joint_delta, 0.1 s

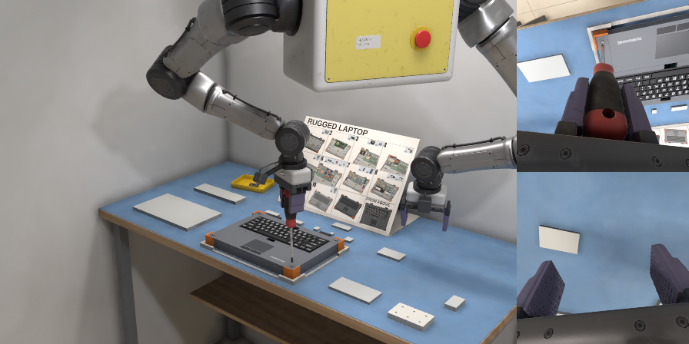R joints -31 34 -25 114 2 -69 77, 172 -282 120, 14 -11 -98, -62 -79 0, 94. L joints 63 18 -133 121 37 -68 -137, 205 80 206, 0 0 -100, 99 15 1, 31. Torso joints 653. Base. Camera -1161 608 829, 89 -29 -34, -31 -95 -1

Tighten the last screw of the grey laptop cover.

L429553589504488438708491 B500500500
